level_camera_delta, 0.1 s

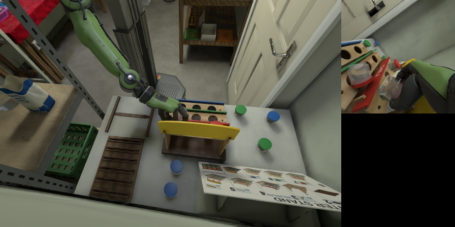R -14 549 288, 22 87 -45, 95 -30 -12, 45, tips 15 16 124, 24 76 125, 6 76 125, -10 41 58. Base. Camera 741, -5 85 52, 100 6 0

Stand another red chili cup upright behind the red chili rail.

R500495502502499501485t501512498i499494499m500495499r500501499 B500500500
